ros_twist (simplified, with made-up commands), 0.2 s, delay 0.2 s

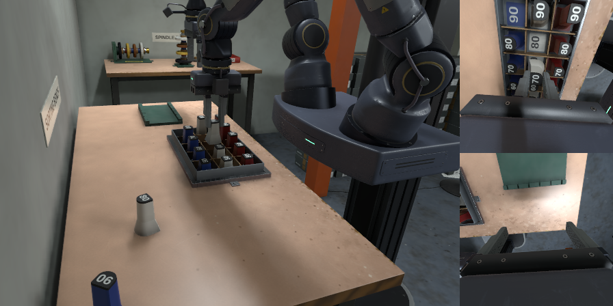R 341 -401 182, 0 0 -100, -1 -100 0, 110. L 389 -46 94, 0 0 -100, -100 0 0, 23. Base. Camera 643 700 364, -34 -85 -41, -93 35 5

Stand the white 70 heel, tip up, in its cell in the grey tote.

right_twist: {linear: {x: 0.000, y: 0.000, z: 0.000}, angular: {x: 0.00, y: 0.00, z: 0.00}}
right_gripper: {position: 0.110}
left_twist: {linear: {x: -0.001, y: 0.002, z: -0.014}, angular: {x: 0.00, y: 0.00, z: 0.00}}
left_gripper: {position: 0.000}
cmd_vel: {linear: {x: 0.000, y: 0.000}, angular: {z: 0.00}}
